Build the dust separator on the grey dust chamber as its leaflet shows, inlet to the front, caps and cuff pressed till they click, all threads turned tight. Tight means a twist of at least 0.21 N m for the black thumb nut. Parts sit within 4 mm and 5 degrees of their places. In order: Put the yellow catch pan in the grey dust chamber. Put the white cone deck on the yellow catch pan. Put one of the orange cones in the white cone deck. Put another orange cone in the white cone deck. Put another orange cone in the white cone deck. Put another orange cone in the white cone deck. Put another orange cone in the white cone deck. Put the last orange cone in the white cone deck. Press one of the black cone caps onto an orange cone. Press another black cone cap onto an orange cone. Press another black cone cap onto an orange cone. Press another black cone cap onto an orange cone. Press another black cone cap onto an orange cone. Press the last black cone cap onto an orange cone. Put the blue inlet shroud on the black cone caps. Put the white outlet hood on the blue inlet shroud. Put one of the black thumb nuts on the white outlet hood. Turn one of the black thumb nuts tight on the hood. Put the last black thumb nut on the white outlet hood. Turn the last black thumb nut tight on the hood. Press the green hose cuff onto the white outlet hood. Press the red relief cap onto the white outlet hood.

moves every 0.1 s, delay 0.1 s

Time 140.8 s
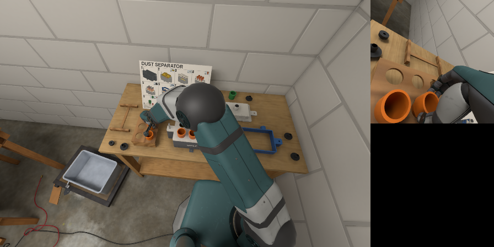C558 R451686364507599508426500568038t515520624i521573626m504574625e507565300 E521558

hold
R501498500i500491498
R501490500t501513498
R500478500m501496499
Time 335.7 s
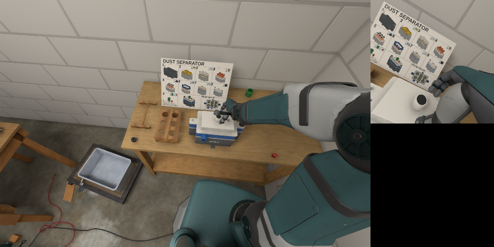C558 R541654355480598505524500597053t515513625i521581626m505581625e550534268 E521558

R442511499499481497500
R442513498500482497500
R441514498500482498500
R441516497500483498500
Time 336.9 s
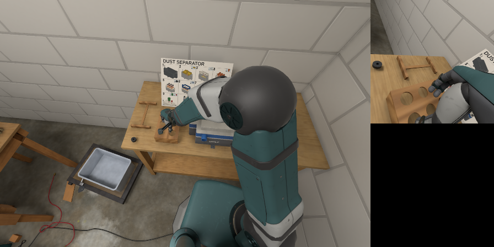C558 R474671353493600496453501588053t515513625i521581626m505581625e524547288 E521558

R444519495502486498500
R444520496503486498500
R445521496503486498500
R446523495503486498500
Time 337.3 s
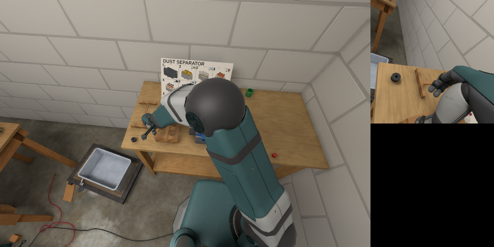C558 R451679352498600498436500577053t515513625i521581626m505581625e512556292 E521558

R447525495502489499500
R450527496501492500500
R458529497501494500500
R468530497500496501500
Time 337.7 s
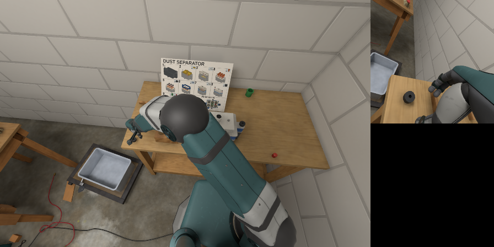C558 R431689351501600500426501567053t515513625i521581626m505581625e499568295 E521558

R481527498500498501500
R492521499
R498512499
hold
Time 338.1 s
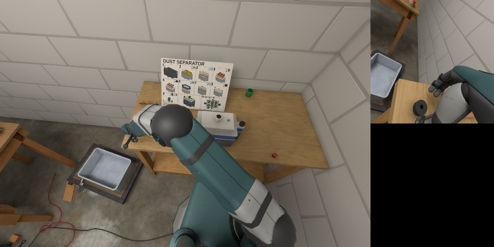C558 R424699350501600500424501565053t515513625i521581626m505581625e492579297 E521558

hold
R501500500
hold
hold
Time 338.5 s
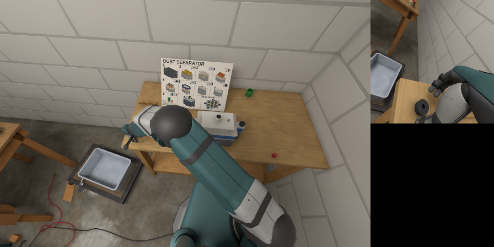C558 R424699350500600500424500565053t515513625i521581626m505581625e492579297 E521558

hold
R499507500t500506500i500495500m500495500
R499514500
R499516499i500495500
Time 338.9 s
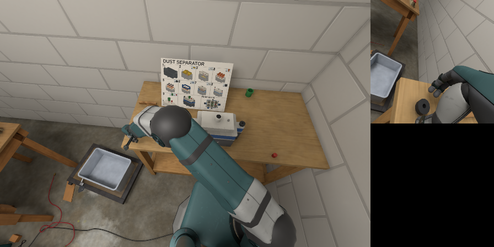C558 R424701350500600500424500565049t515515625i521579626m505578625e492580297 E521558

R500512499t500505500m500499500
R501506500t501500500
R501503500t500500499m500499500
Rt500499500
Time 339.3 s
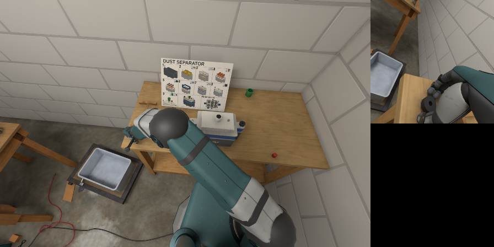C558 R424705350500600500424500565041t515519625i521576626m505576625e490584298 E521558

Rt500505500i500494500m500495500
Rt500504500
Rt500505500i500494500m499495500
Rt500504500i500493500m499495500
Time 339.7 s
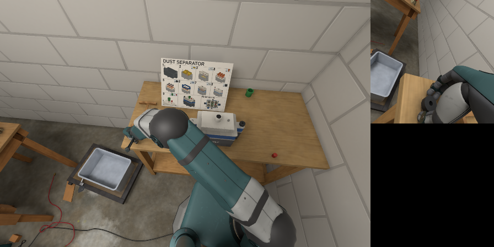C558 R424706350500600500424500565034t515522624i521570626m505571625e490584298 E521558

Rt500504500i500494500m500495500
Rt500504500i500493500m500495500
Rt500505500i500493500m500495500
Rt500499500i500499499m500495500
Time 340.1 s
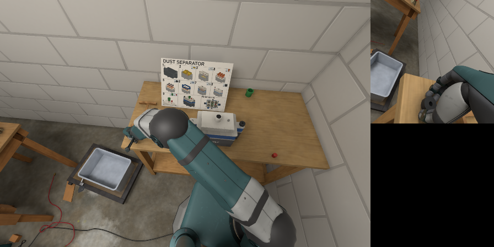C558 R424706350500600500424500565025t515525625i521565626m504566625e490584298 E521558

Rm500495500
Rt500506498i500494498m500500499
Rt501513497i499491498m500500499
Rt501512498
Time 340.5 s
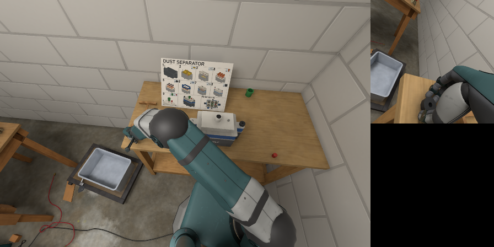C558 R424706350500600500424500565024t515524624i521563625m504563625e490584298 E521558

R500498500t501511498m500498499
R500493500t501511498i500491498m500497499
R500488500
R500490500
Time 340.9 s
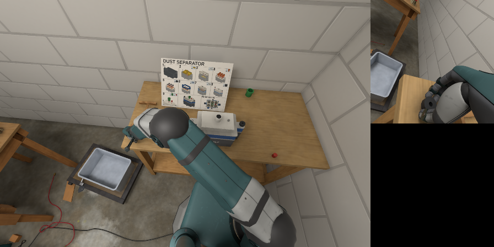C558 R424704350500600500424500565022t515526624i521563626m504564625e491583298 E521558

hold
hold
hold
R504489500
R510478501500501500500
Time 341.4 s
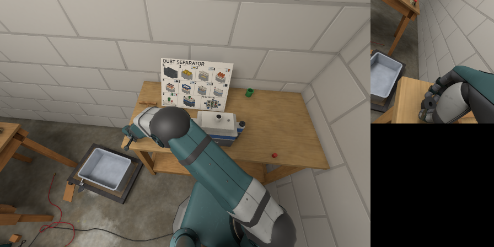C558 R424702350500600500424500565022t515526625i522562626m504564625e491581298 E521558

R522470504500503500500
R533467506500505500500
R543467507500506500500t501512497i499490497
R549469508500507500500t501514497m501497499
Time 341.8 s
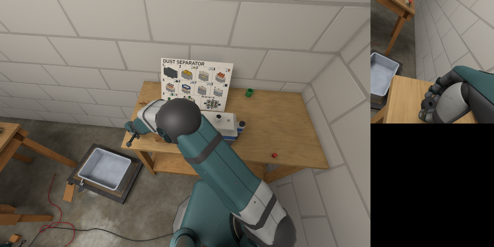C558 R432691351500600500426500568022t515526625i522562626m504564625e498571296 E521558

R552472509500508500500t501515496i499489496m501496499
R553474510500509499500
R555476510499509499500
R556477510499510499500
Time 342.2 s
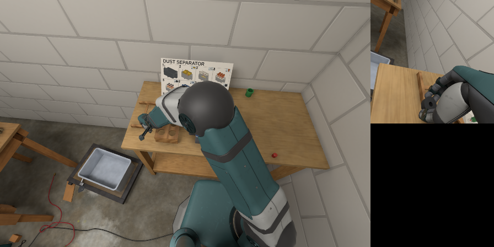C558 R452679354499600501434499576021t515526624i522561626m504564625e510558293 E521558

R556477511500510499500
R556478511500510499500
R557479511500511499500
R557480511499512500500
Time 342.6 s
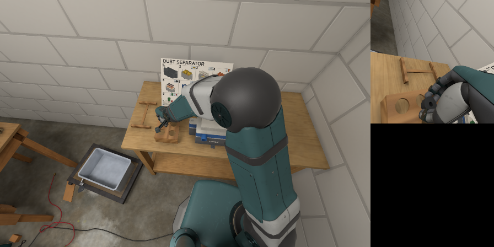C558 R474670358500600501446499584021t515526624i522562626m504564625e523548289 E521558

R558482511500512500500
R558487511500512499500
R552498510499511499500t502514497
R542509508499509499500
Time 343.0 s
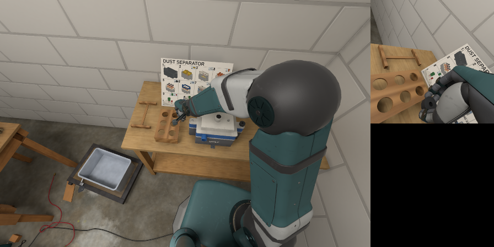C558 R497662362499600501461499592021t515526624i522562626m504564625e534542285 E521558

R526515506500505499500
R512516503
R504511500
R502504500
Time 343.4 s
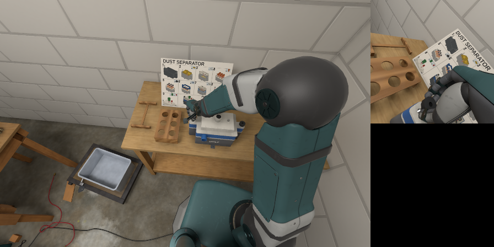C558 R508667364500600500469500595021t515526625i522561626m504564625e537543288 E521558

hold
hold
R500504500
R499507499
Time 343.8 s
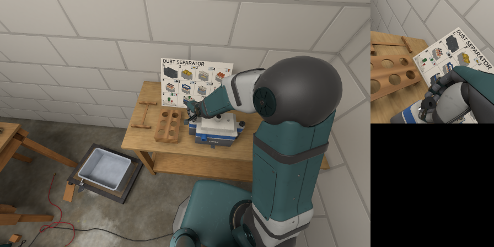C558 R508668364500600500469500595021t515526625i522561626m504564625e537544289 E521558

hold
R500501500
hold
hold
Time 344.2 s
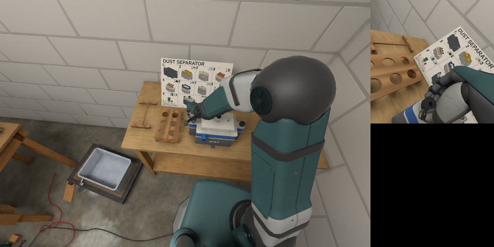C558 R508670364500600500468500595021t515526625i522561626m504564625e536545290 E521558

R500502500t503515496i498489496
R500504500
hold
Rt501512497i500490497m500498499
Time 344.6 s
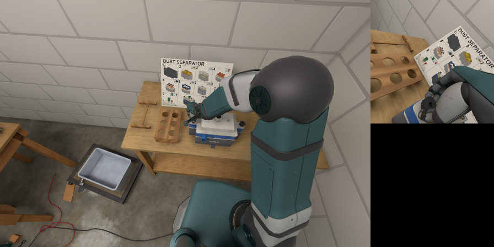C558 R508671364500600500468500595021t516526625i521562626m504563625e536545291 E521558

Rt500511497i500491497
Rt500510498i500492498
R500500500t500508498i499494498m500499499
Rt500503500i500498500m500499500
Rt500499500i500501500m500501500
Rt500497500i500503500m500503500
Rt500495500i500505500m500505500
Rt499496499i500509499m500506500
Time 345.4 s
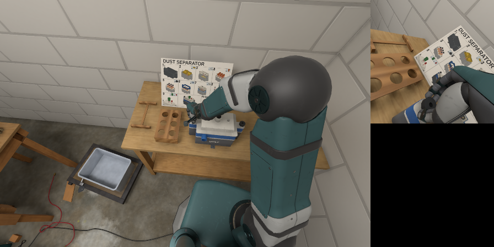C558 R508671364500600500468500595025t517524625i521563626m504565625e536545291 E521558

Rt499499499i500507499m500504500
Rt499501500i500504500
R501500500500501500500t499502500
R507500501500502500500
